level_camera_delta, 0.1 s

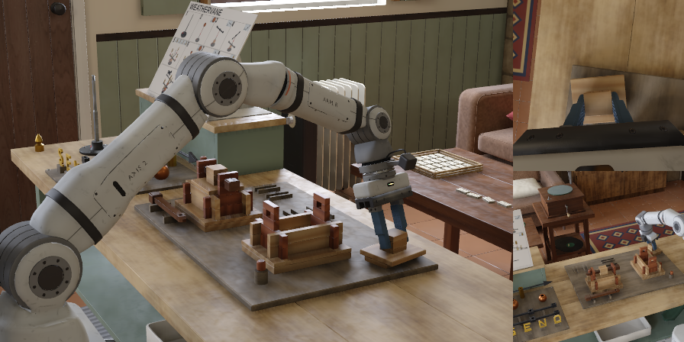R 262 594 1534, 22 94 -26, -77 0 -64, 40. Camera 646, 0 29 96, 100 0 0

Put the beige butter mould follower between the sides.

R499471500500500500490
